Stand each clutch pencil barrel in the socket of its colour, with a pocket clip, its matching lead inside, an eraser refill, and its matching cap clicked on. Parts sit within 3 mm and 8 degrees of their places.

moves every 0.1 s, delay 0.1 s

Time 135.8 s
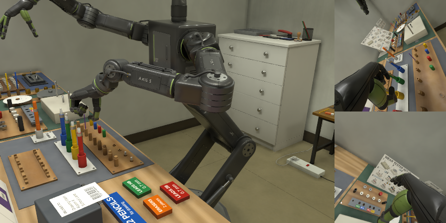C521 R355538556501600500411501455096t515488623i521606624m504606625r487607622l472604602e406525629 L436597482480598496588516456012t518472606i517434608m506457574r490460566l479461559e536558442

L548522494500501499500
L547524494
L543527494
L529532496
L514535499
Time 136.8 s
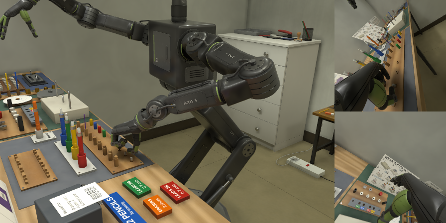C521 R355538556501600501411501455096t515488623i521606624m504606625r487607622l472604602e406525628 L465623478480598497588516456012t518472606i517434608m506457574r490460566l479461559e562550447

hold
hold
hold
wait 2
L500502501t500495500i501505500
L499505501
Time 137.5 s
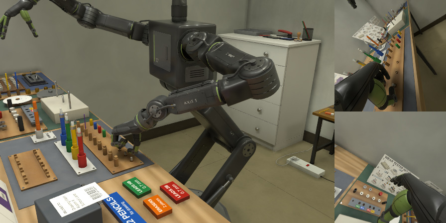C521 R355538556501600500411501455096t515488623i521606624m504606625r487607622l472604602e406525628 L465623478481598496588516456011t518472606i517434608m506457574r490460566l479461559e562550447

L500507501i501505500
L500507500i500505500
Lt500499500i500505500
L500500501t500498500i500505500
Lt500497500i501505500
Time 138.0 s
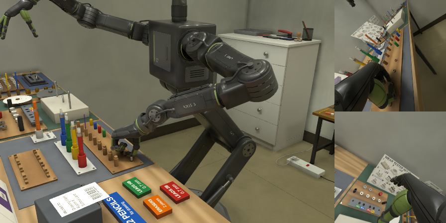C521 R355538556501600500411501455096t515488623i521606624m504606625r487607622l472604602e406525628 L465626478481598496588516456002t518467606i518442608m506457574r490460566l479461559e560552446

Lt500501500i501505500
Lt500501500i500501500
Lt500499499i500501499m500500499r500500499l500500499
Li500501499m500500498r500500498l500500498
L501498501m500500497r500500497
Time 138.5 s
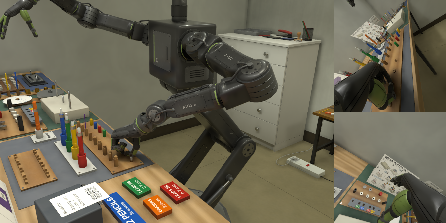C521 R355538556501600500411501455096t515488623i521606624m504606625r487607622l472604602e406525628 L465626478481598496588516456000t518466606i519446608m506457574r490460565l479461559e560552446

L501493501
L499486501t500499500m500500498r500499499l500500499
L489478500
L478472498i500502499
L468468496t500498500
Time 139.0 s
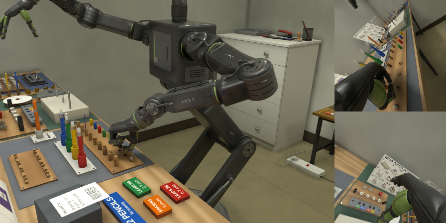C521 R355538556501600500411501455096t515488623i521606624m504606625r487607622l472604602e406525628 L461620478480598496588516456000t518465606i519446608m506456570r490459563l478461557e560551446

L462466496e471510493
L460464496e466509493
L461464496e464507494
L462465496e461506496
L462465496e461503497
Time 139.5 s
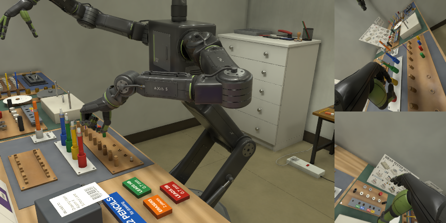C521 R355538556501600500411501455096t515488623i521606624m504606625r487607622l472604602e406525628 L441602475481598496588515456000t518465606i519447608m506457570r490459563l478461557e545556443

L464469496
L468475497
L480490498
L491504499
hold
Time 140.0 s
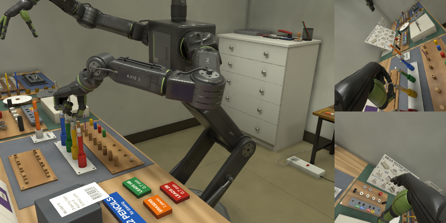C521 R355538556501600500411501455096t515488623i521606624m504606625r487607622l472604602e406525629 L425591473481598496588515456000t518465606i519447608m506457570r490459563l478461557e527557442

L501501501
hold
hold
hold
hold
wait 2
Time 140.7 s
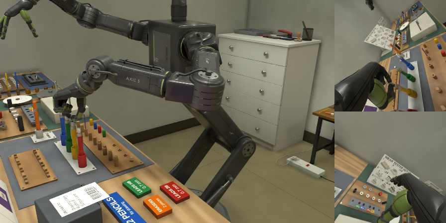C521 R355538556501600500411501455096t515488623i521606624m504606625r487607622l472604602e406525629 L425592473481598496588515456000t518465606i519447608m506457570r490459563l478461557e527557442

L501499501500500499500
L500499500500500498500
L500498500499500497500
L501498500499499496500
L501498501499499496500
L501498501499500497500
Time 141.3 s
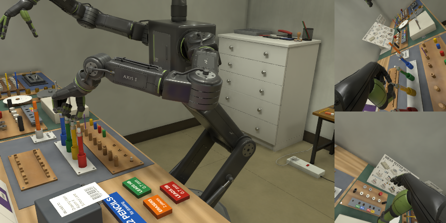C521 R355538556501600500411501455096t515488623i521606624m504606625r487607622l472604602e406525629 L425592472487599495589510456000t518465606i519447608m506457570r490459563l478461557e525557442

L500498501499500497500
L500498500499500496500
L501500500
L501501501500500498500
L501501501
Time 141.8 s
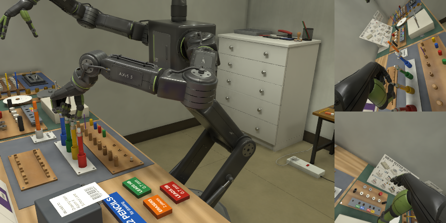C521 R355538556501600500411501455096t515488623i521606624m504606625r487607622l472604602e406525629 L425592472491599494590505456000t518465606i519447608m506457570r490459563l478461557e522556443

hold
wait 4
L501500501
L501502501
L501503501
L501502500
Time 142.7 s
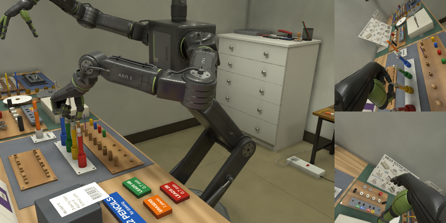C521 R355538556501600500411501455096t515488623i521606624m504606625r487607622l472604602e406525629 L425593472492600494590504456000t518465606i519447608m506457570r490459563l478461557e522556443

L501502500
L501502501
L500501501
hold
hold
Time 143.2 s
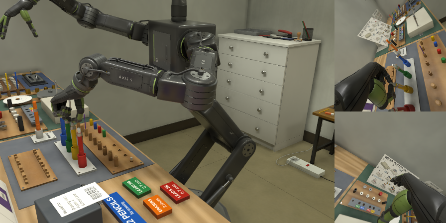C521 R355538556501600500411501455096t515488623i521606624m504606625r487607622l472604602e406525629 L425595472492600494590504456000t518465606i519447608m506457570r490459563l478461557e522557443

hold
Lt500499499i500501500
L501500501t500500499i500501500
L501499501t500502500i500498500
L501498501t500505502i499496500
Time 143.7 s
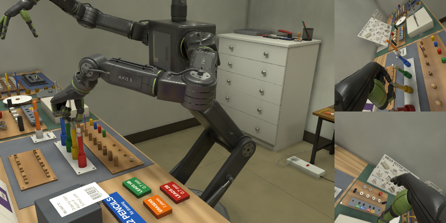C521 R355538556501600500411501455096t515488623i521606624m504606625r487607622l472604602e406525629 L425595472492600494590504456000t517465606i519447608m506457570r490459563l478461557e522557443

L501493500t500510501i499487499m500500501r500500501l500500501
L502487500t500506501i499489500m500500502r500500502l500500502
L507480500t500501499i499493500m500500502
L515479500500501500500m500500503r500500502
L528496499500503502500r500501501l501500501
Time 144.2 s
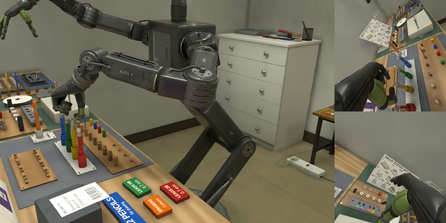C521 R355538556501600500411501455096t515488623i521606624m504606625r487607622l472604602e406525629 L427589472492600494590504456012t517472607i518434608m506457572r490459565l478461558e523556442

L540517498500505503500
L545529497501506503500
L544531497501505503500
L543532497501505503500
L543532498501505503500
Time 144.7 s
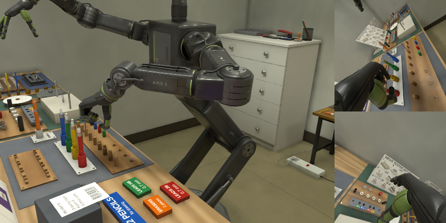C521 R355538556501600500411501455096t515488623i521606624m504606625r487607622l472604602e406525629 L448600471486599496585510448011t517472607i517434608m506457574r490460566l479461559e545554443

L543531498501505503500
L542531498501505503500
L536530498501504502500
L528529499501503502500
L515523499
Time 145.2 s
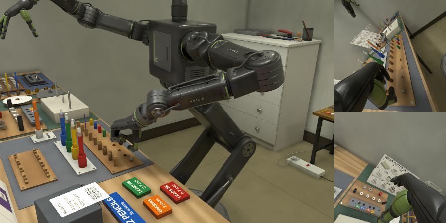C521 R355538556501600500411501455096t515488623i521606624m504606625r487607622l472604602e406525628 L469617470481598499580515442011t517472607i517434608m506457574r490460566l479461559e565546448

L506516500500501500500
L501507501
L500501501
hold
hold
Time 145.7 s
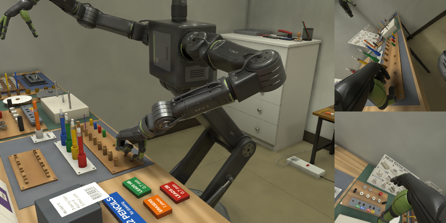C521 R355538556501600500411501455096t515488623i521606624m504606625r487607622l472604602e406525628 L471623469480598500580516441011t517472607i517434608m506457574r490460566l479461559e566545448

hold
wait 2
L500502501t500495500i501505500
L500505501
L500506501i500505500
L500506501i500505500
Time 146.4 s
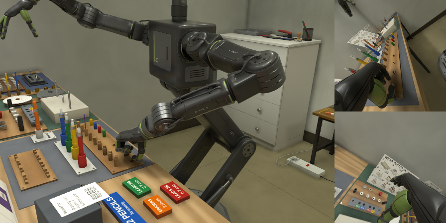C521 R355538556501600500411501455096t515488623i521606624m504606625r487607622l472604602e406525628 L471625469480598500579516441005t517468607i518438608m506457574r490460566l479461559e565546448

Lt500499500i500505500
Lt500498500i501505500
Lt500497500i501505500
L501499501t500497500i501505500
Lt500497500i500504500
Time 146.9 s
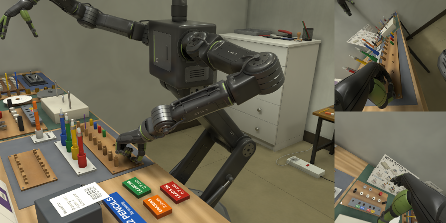C521 R355538556501600500411501455096t515488623i521606624m504606625r487607622l472604602e406525628 L471626469480598500579516441000t517465607i519445608m506457574r490460566l479461559e564547448

Lt500500499i500501499m500500499
Lm500500498r500499498l500500499
L500498501m500500497l500500498
L500493501t500497499i500502499r500500498
L499487500
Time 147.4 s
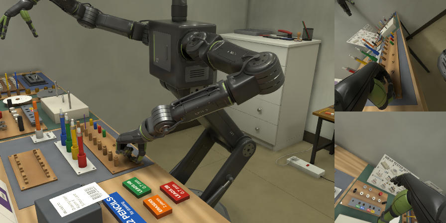C521 R355538556501600500411501455096t515488623i521606624m504606625r487607622l472604602e406525628 L471626469480598500579516441000t517465606i519446608m507457572r490459564l479461558e564547448

L490479498m500500499r500500499l500500499
L479472496t501498499
L470468494
L465465493
L463465493
